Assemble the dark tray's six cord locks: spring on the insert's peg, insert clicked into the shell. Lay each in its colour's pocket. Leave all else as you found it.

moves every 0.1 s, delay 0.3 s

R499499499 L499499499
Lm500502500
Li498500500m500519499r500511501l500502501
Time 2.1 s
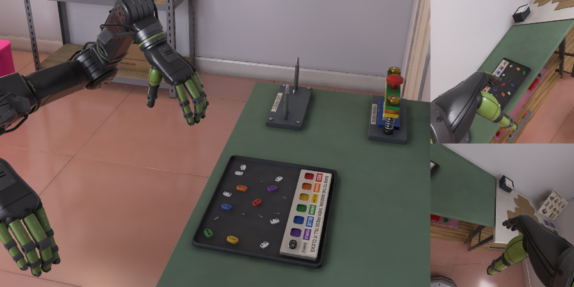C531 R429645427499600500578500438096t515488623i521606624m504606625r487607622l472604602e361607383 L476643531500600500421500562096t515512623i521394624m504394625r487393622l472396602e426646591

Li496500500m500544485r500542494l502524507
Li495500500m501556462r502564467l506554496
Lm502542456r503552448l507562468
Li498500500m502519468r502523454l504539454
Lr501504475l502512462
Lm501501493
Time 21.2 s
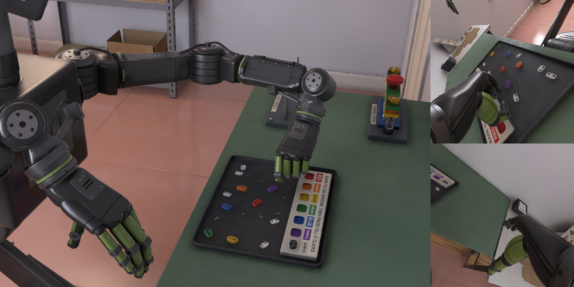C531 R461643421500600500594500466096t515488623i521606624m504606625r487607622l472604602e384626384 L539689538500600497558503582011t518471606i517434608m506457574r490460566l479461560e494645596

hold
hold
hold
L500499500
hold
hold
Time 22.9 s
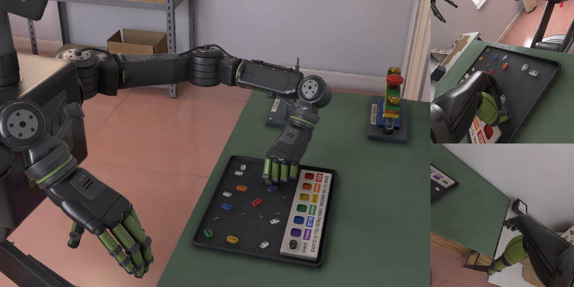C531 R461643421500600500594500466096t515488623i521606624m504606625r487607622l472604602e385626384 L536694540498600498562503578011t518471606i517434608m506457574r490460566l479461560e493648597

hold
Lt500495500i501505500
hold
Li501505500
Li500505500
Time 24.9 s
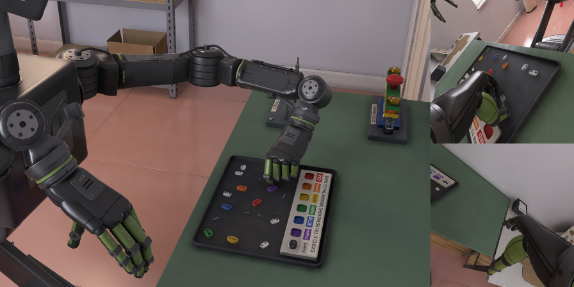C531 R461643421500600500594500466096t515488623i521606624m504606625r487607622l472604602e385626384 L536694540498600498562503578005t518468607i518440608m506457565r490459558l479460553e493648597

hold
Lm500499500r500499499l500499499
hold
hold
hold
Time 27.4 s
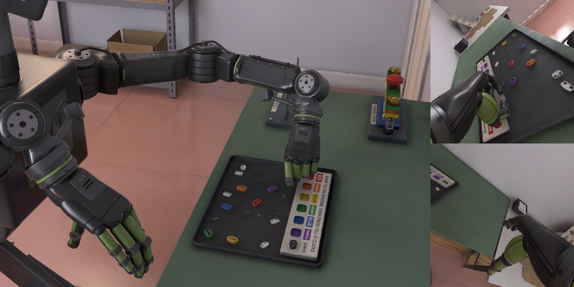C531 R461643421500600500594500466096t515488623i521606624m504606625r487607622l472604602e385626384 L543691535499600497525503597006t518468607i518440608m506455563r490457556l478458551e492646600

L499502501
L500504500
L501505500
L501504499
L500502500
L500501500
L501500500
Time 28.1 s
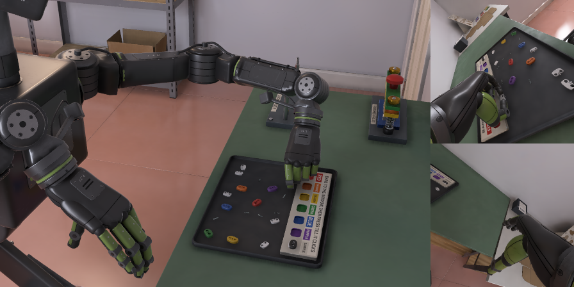C531 R461643421500600500594500466096t515488623i521606624m504606625r487607622l472604602e385626384 L544693535499600497526503597006t518468607i518440608m506455563r490457556l478458551e492647599

hold
hold
hold
Lt500497498i501504499
Lt500499499i500501499
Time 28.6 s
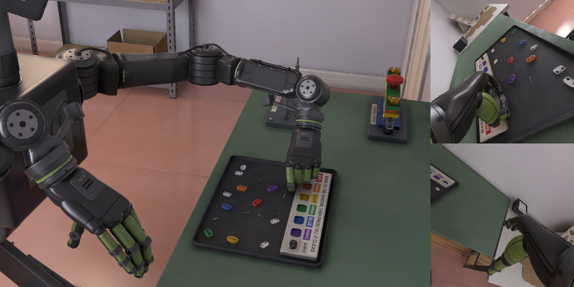C531 R461643421500600500594500466096t515488623i521606624m504606625r487607622l472604602e385626384 L544694535499600497526503597006t518468607i518440608m506455563r490457556l478458551e493648599

Lt500501500i500499500
Lt500503501i499497500
hold
Lt500501500i500497500m500501504r500502502l500501501
Lm500502507r500502506l501502505
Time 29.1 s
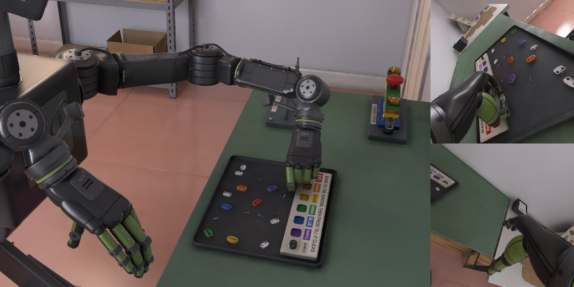C531 R461643421500600500594500466096t515488623i521606624m504606625r487607622l472604602e384626384 L544694535499600497526503597007t518469607i518438608m506455563r490457556l478458551e493648599

Lm500502507r500500505l500502504
Lm500500506r500500504l501502504
Lm500500505r500500502l500501504
Lr500500502
Lm500500502r500500502l500499503
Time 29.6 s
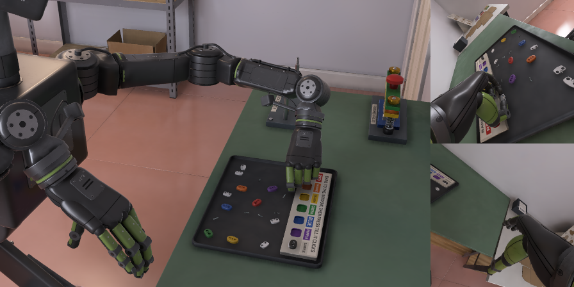C531 R461643421500600500594500466096t515488623i521606624m504606625r487607622l472604602e384626384 L544694535499600497526503597009t518470607i518436608m506457570r490459561l478460555e493648599

L499498500r500500502l501500502
L499496500r500500502
L500492501
L499489499r500501501
L493488491499503500500r500501501e503493497
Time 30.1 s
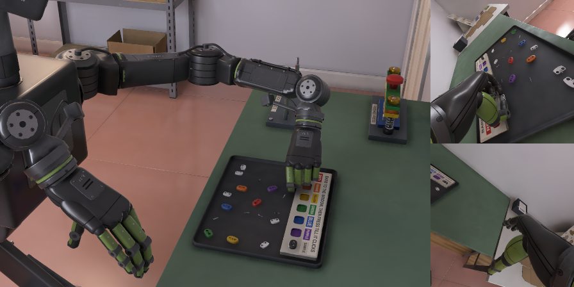C531 R461643421500600500594500466096t515488623i521606624m504606625r487607622l472604602e384626384 L544693535499600497526503597009t518470607i518436608m506457574r490459564l479461559e493647599

L487489480500506500500t500495500i500505500
L479489467500510500500
L473490457500513500500i500505500
L470497453500514500500i501504500e510500475
L471505455500514500500i500503500e509503473
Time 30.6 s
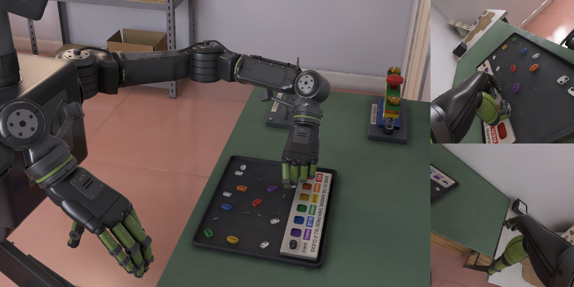C531 R461643421500600500594500466096t515488623i521606624m504606625r487607622l472604602e384626384 L539688527499600497534503594004t518467607i518439608m506457574r490460566l479461560e494645596

L476509464499512500500t499499500e506505478
L483509475499508500500t500499500e504504484
L490505488t500499498i501503498
L496500497500501500500t500498500i500501500
Lt500498498i500504498l500500499
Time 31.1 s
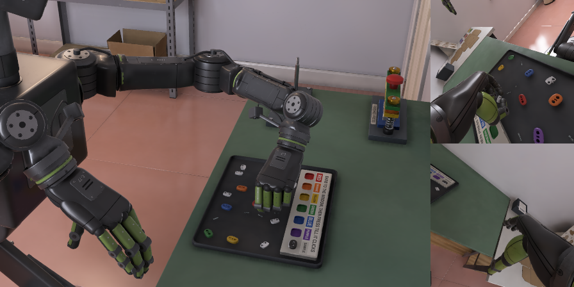C531 R461643420500600500594500466096t515488623i521606624m504606625r487607622l472604602e384626384 L526691506498600497554503584000t517464607i518443608m506457574r490460566l479461560e498646584

Lt501495497i501506497m500500497r500500497l500500498
Lt500500501i500499500m500500501r500500501l500499500
Lt500501502m500500501r500500501l500500501
hold
hold
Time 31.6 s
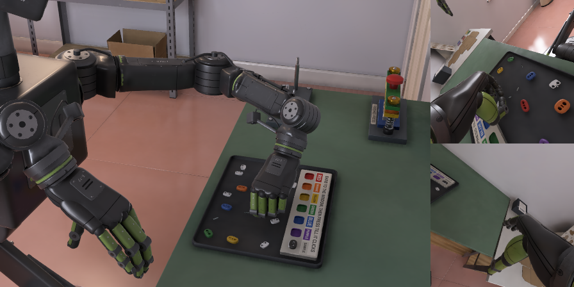C531 R461643420500600500594500466096t515488623i521606624m504606625r487607622l472604602e385626384 L525691505498600497555503584000t518461604i519447606m507457572r490460564l479461558e498646583

L498500501500503500500
L497500502500506500500
L495500503500509500500
L493501504500511500500
L494501503500510500500
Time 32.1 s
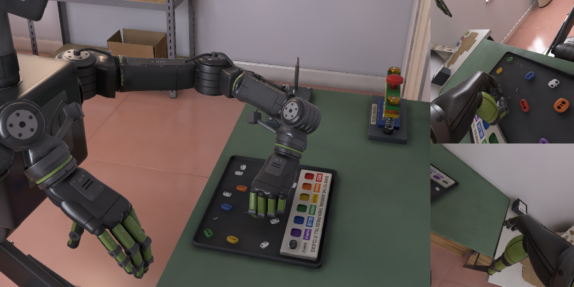C531 R461643420500600500594500466096t515488623i521606624m504606625r487607622l472604602e385626384 L525691505498600497558503581000t518462607i519444607m507457574r490460566l478461560e498647582

L496500502500507500500
L498501502500504500500
L499503501
L499503501
L499503501
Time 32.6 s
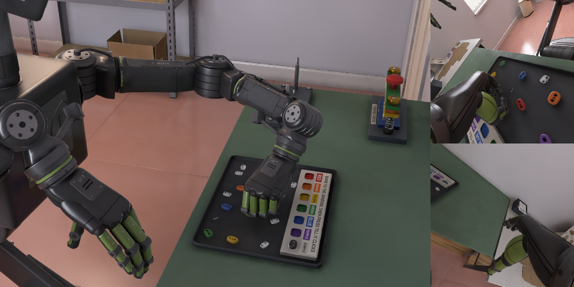C531 R461643420500600500594500466096t515488623i521606624m504606625r487607622l472604602e385626384 L522692506498600498570503572000t518462607i519444607m507457574r490460566l478461560e498647580

L499503501
L500502501
L500501501
hold
hold
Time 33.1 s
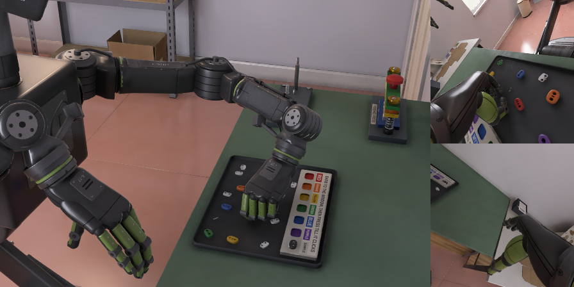C531 R461643420500600500594500466096t515488623i521606624m504606625r487607622l472604602e385626384 L522694506498600498570503572000t518462606i519444607m507457574r490460566l478461560e498648580

Lt499501501
hold
Lt499502501
hold
hold
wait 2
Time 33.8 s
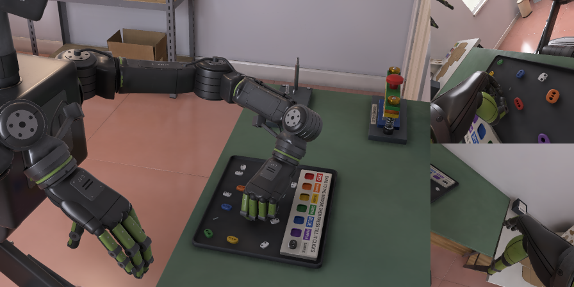C531 R461643420500600500594500466096t515488623i521606624m504606625r487607622l472604602e385626384 L522694506498600498570503572000t518462606i519444607m507457574r490460566l478461560e498648580

L499498501
L499496501t499502502
L500492500
L500489500t500501500i500499500
L503490497
L507492495t501500499
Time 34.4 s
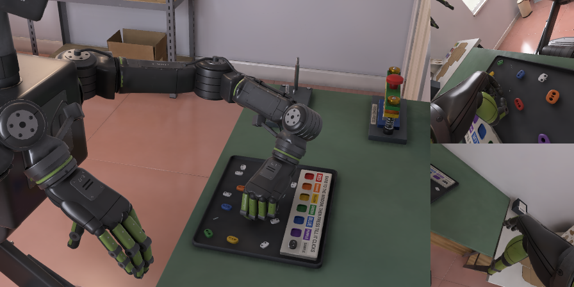C531 R461643420500600500594500466096t515488623i521606624m504606625r487607622l472604602e385626384 L522693506498600498570503572000t517464607i519444607m507457574r490460566l478461560e498648580

L506495496
hold
hold
hold
hold
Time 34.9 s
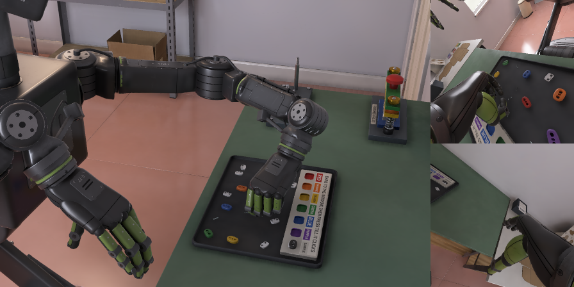C531 R461643420500600500594500466096t515488623i521606624m504606625r487607622l472604602e385626384 L525690504498600498570503572000t518464607i519443607m507457574r490460566l478461560e499647577

hold
hold
hold
hold
hold
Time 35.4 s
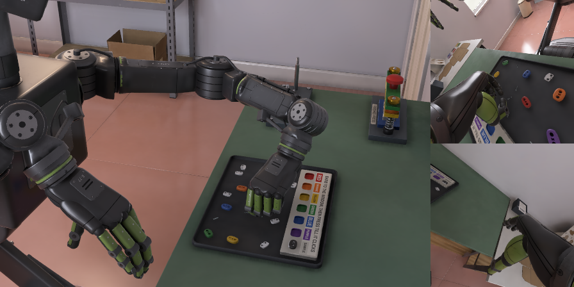C531 R461643420500600500594500466096t515488623i521606624m504606625r487607622l472604602e385626384 L525690504498600498570503572000t518464607i519443607m507457574r490460566l478461560e499647577

hold
hold
hold
hold
hold
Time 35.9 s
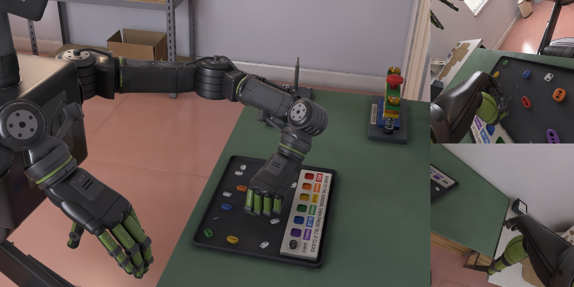C531 R461643420500600500594500466096t515488623i521606624m504606625r487607622l472604602e385626384 L525690504498600498570503572000t518464607i519443607m507457574r490460566l478461560e499647577

hold
hold
L499499500
hold
hold
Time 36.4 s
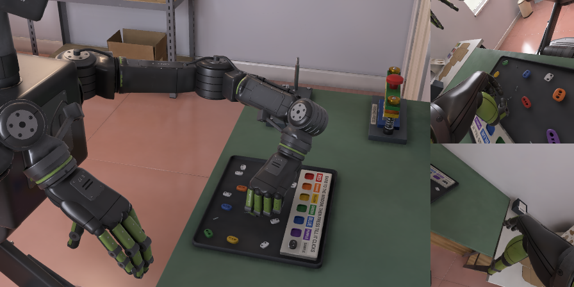C531 R461643420500600500594500466096t515488623i521606624m504606625r487607622l472604602e385626384 L525690504498600498570503572000t518464607i519443607m507457574r490460566l478461560e499647577

hold
hold
hold
hold
L495504506
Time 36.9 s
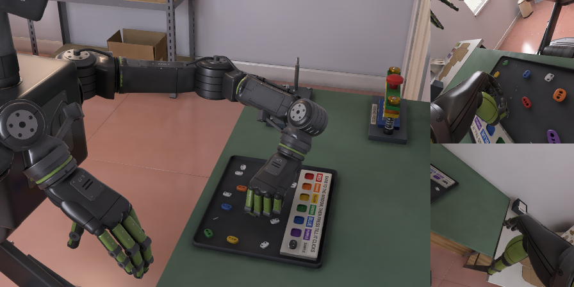C531 R461643420500600500594500466096t515488623i521606624m504606625r487607622l472604602e385626384 L525690504498600498570503572000t518464607i519443607m507457574r490460566l478461560e499647577

L492509510
L494510508
L497506503
L499504501
L500502500
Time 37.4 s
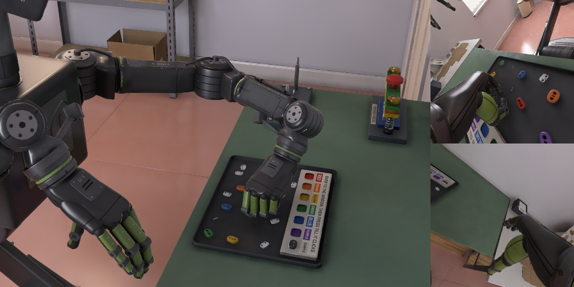C531 R461643421500600500594500466096t515488623i521606624m504606625r487607622l472604602e385626384 L523693507498600498570503572000t518464607i519443607m507457574r490460566l478461560e498648581

hold
hold
L499499501
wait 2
Lt500495500i500504501
hold
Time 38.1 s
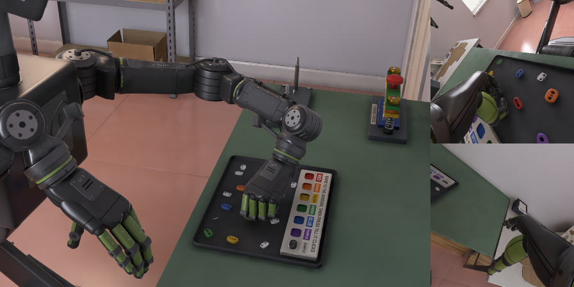C531 R461643420500600500594500466096t515488623i521606624m504606625r487607622l472604602e385626384 L522694507498600498570503572000t518464607i519443607m507457574r490460566l478461560e498649581

Li501505500
Lt500496500i501504500
Lt500500499i500502499
Lt500499498i500503498m500500497r500500498l500499498
Lt500497498i500504498r500500497l501500497
Lm500500497l501500497
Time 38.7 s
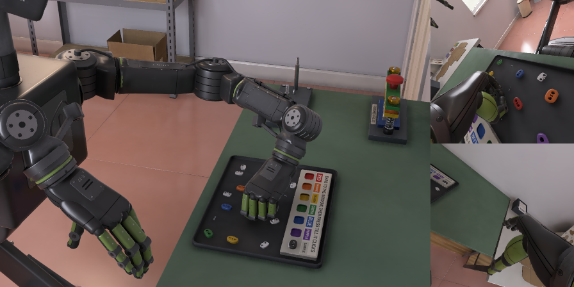C531 R461643420500600500594500466096t515488623i521606624m504606625r487607622l472604602e385626384 L522694507498600498570503572000t518460607i519447609m507457574r490460566l479461560e498649581

Lm500500497r500500497l500500498
Lr500499498l500499498
Lm500500498r500499498
hold
L500499501
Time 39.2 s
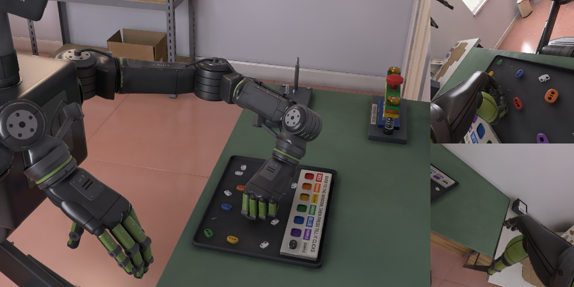C531 R461643420500600500594500466096t515488623i521606624m504606625r487607622l472604602e385626384 L522694507498600498570503572000t517460607i519447609m507457570r490460562l479460556e498649581

L500497501
L499493501e501494500
L499489501e501493500
L499491501e501494500
Le501498499
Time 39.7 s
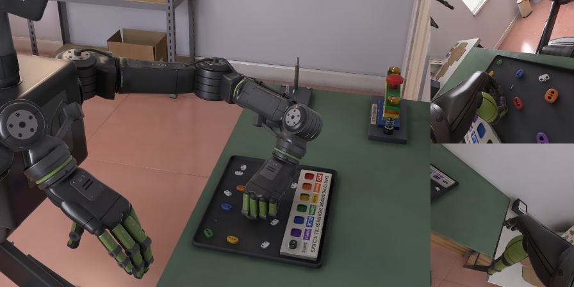C531 R461643420500600500594500466096t515488623i521606624m504606625r487607622l472604602e385626384 L523693507498600498570503572000t517460607i519447609m507457569r490459561l479460555e498648581

hold
L499499500
hold
hold
hold
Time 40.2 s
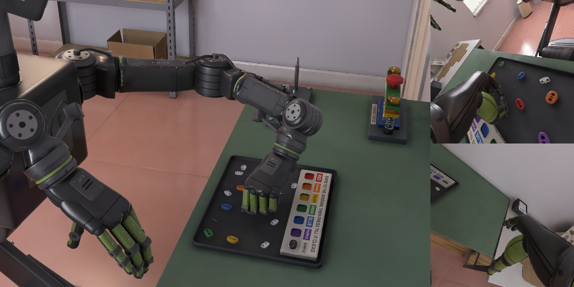C531 R461643420500600500594500466096t515488623i521606624m504606625r487607622l472604602e384626384 L522691507498600498570503572000t517460607i519447609m507457569r490459561l479460555e498647581

hold
hold
hold
hold
hold
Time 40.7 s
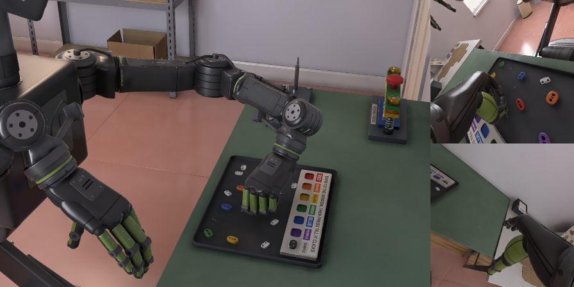C531 R461643420500600500594500466096t515488623i521606624m504606625r487607622l472604602e384626384 L522691507498600498570503572000t517460607i519447609m507457569r490459561l479460555e498647581

hold
hold
hold
hold
hold
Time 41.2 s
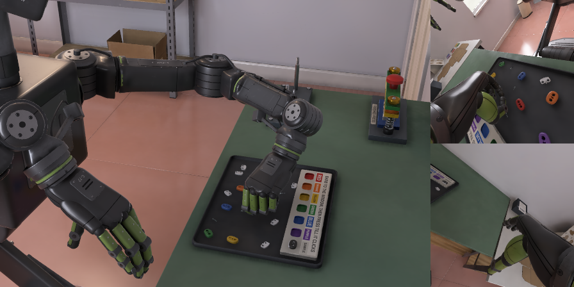C531 R461643420500600500594500466096t515488623i521606624m504606625r487607622l472604602e384626384 L522691507498600498570503572000t517460607i519447609m507457569r490459561l479460555e498647581

hold
hold
hold
hold
hold
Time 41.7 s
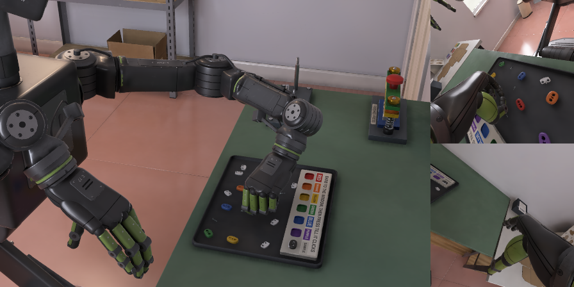C531 R461643420500600500594500466096t515488623i521606624m504606625r487607622l472604602e384626384 L522691507498600498570503572000t517460607i519447609m507457569r490459561l479460555e498647581

hold
hold
hold
hold
hold
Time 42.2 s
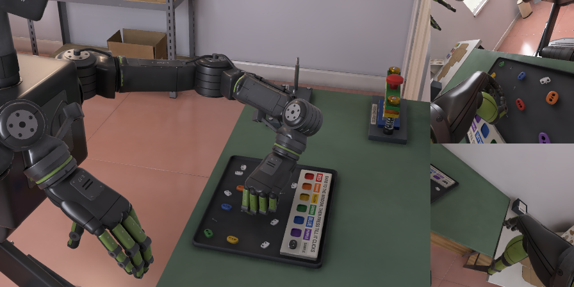C531 R461643420500600500594500466096t515488623i521606624m504606625r487607622l472604602e384626384 L522691507498600498570503572000t517460607i519447609m507457569r490459561l479460555e498647581

hold
hold
hold
hold
L505495510500495501500
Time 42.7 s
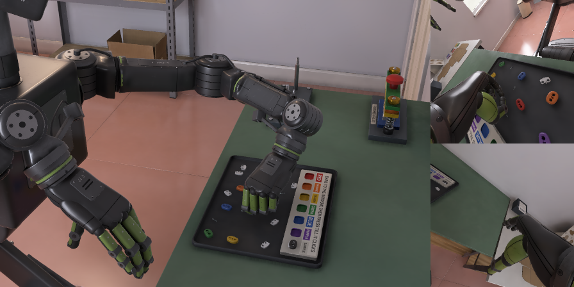C531 R461643420500600500594500466096t515488623i521606624m504606625r487607622l472604602e384626384 L522691507498600498570503572000t517460607i519447609m507457569r490459561l479460555e498647581

L511491522501489501500
L518488536501481502500
L523489545502475503500
L526498550502472504500e487497535
L525506548501473504500e486499532
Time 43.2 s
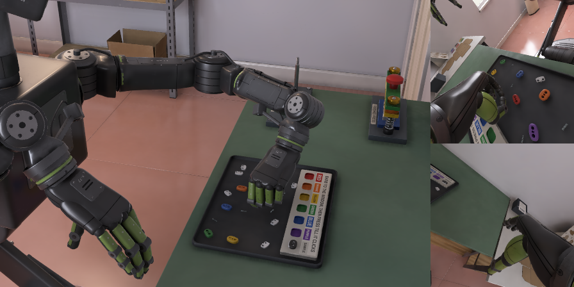C531 R461643420500600500594500466096t515488623i521606624m504606625r487607622l472604602e384626384 L527688515496600499558503582000t517460607i519447609m507457569r490459561l479460555e497646588

L520510538501478503500e487501525
L513509526501485501500e493502515
L506504514501492500500
L501500505500498500500
hold
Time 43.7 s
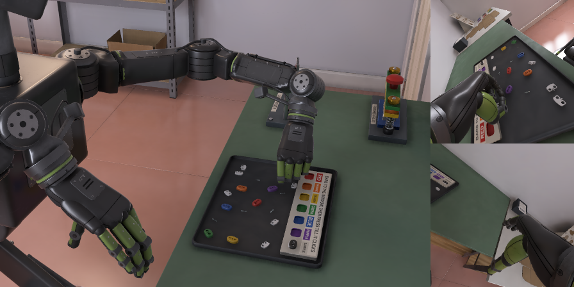C531 R461643421500600500594500466096t515488623i521606624m504606625r487607622l472604602e384626384 L539691537491600498518503598000t517460607i519447609m507457569r490459561l479460555e491646603

hold
hold
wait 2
L499502495500499500500
L499504490500498500500
L499505492500498500500
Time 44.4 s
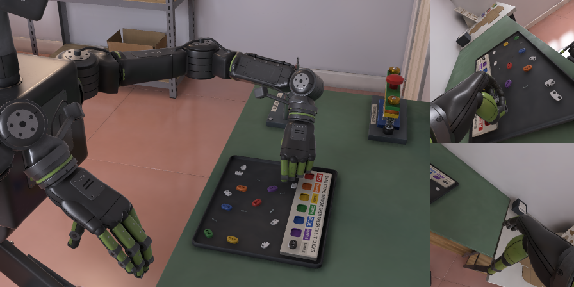C531 R461643421500600500594500466096t515488623i521606624m504606625r487607622l472604602e385626384 L539691538491600498516503599000t517460607i519447609m507457569r490459561l479460555e490646604

L499505498
L499504500
L499502501
hold
hold
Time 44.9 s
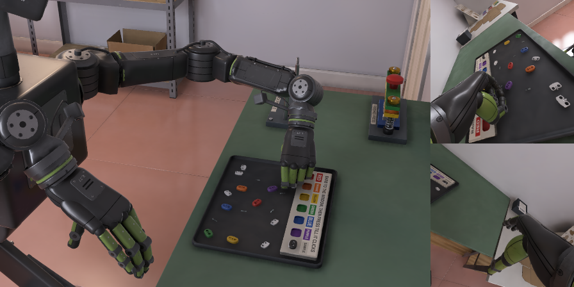C531 R461643421500600500594500466096t515488623i521606624m504606625r487607622l472604602e385626384 L539694535490600498514503599000t517460607i519447609m507457569r490459561l479460555e491647603

hold
L500499500
L501499500
L502499499
L502499499
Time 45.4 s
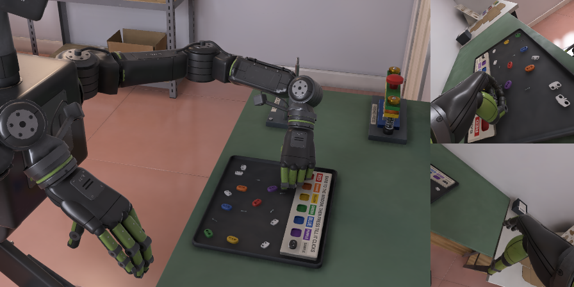C531 R461643421500600500594500466096t515488623i521606624m504606625r487607622l472604602e385626384 L539694535490600498514503599000t517460607i519447609m507457569r490459561l479460555e491647603

hold
L501499500
L501499500
L501499500
L501499500
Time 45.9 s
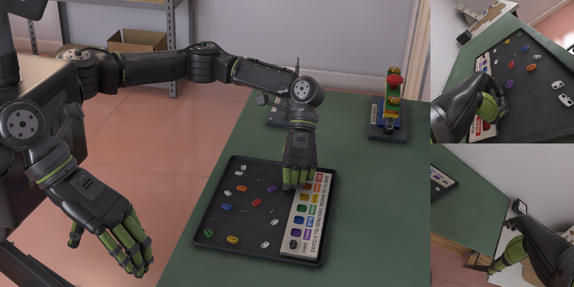C531 R461643421500600500594500466096t515488623i521606624m504606625r487607622l472604602e385626384 L540694535490600498514503599000t517460607i519447609m507457569r490459561l479460555e491647602

L501499500
hold
hold
hold
hold
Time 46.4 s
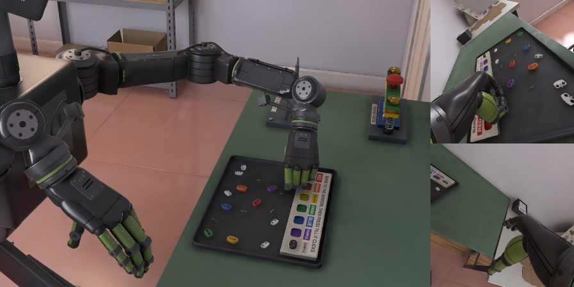C531 R461643421500600500594500466096t515488623i521606624m504606625r487607622l472604602e385626384 L541694534490600498514503599000t517460607i519447609m507457569r490459561l479460555e492647601

hold
L501499500t501495498i501505497m500499498r500499499l500500499
L502499500i501506496m500500497r500499498l500499498
L502499500500501499500t501495497r500500497
L502499500m500500497r499499497l500499498
L502499500500501500500l500499498
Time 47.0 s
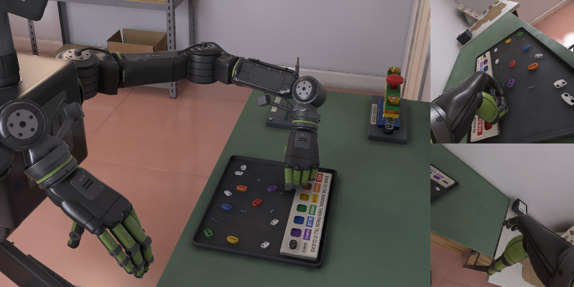C531 R461643421500600500594500466096t515488623i521606624m504606625r487607622l472604602e385626384 L542694534490600498514503599000t517460607i519447609m507456568r490459561l479460555e492647600

L502499499
L502499499500501500500i501505497m500499498r500499498
L503499500
L503499500
L502499499
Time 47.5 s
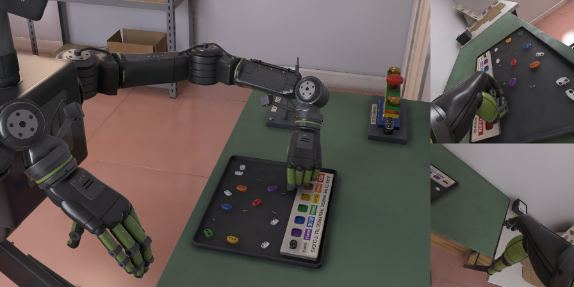C531 R461643421500600500594500466096t515488623i521606624m504606625r487607622l472604602e385626384 L543694534491600498515503599000t518461607i519448608m507456564r490458557l478458552e493647598

hold
hold
L500499501t500495497i501504498
Lm500500501
L498499501
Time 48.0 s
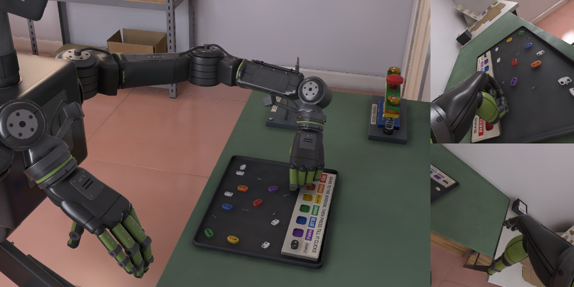C531 R461643421500600500594500466096t515488623i521606624m504606625r487607622l472604602e385626384 L544694534491600498516503599000t518461607i519448608m507455563r490457556l478458551e493647597

L497499501
L496499501
L495499501
L495499501t500494497
L495499501
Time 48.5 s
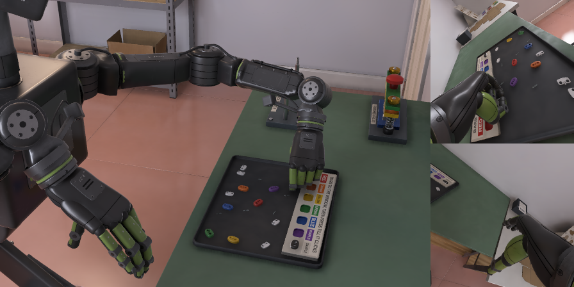C531 R461643421500600500594500466096t515488623i521606624m504606625r487607622l472604602e385626384 L544694534491600498516503599000t518461607i520448608m507455564r490457556l478458551e493647598

L495499502m500500499
hold
L498499501
hold
hold
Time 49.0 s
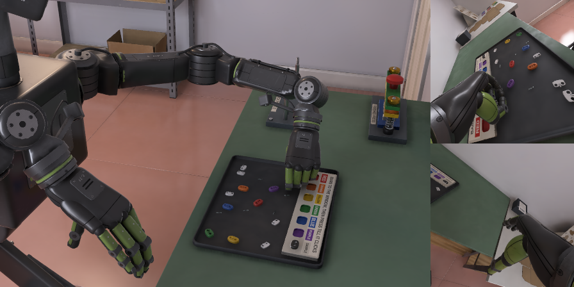C531 R461643421500600500594500466096t515488623i521606624m504606625r487607622l472604602e385626384 L541694535491600498516503599000t518461607i519448608m507455563r490457556l478458551e492648600

hold
hold
hold
hold
hold
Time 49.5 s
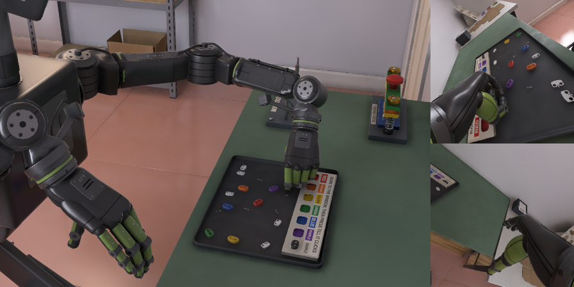C531 R461643421500600500594500466096t515488623i521606624m504606625r487607622l472604602e385626384 L541694535491600498516503599000t518461607i519448608m507455563r490457556l478458551e492648600

hold
hold
hold
hold
hold
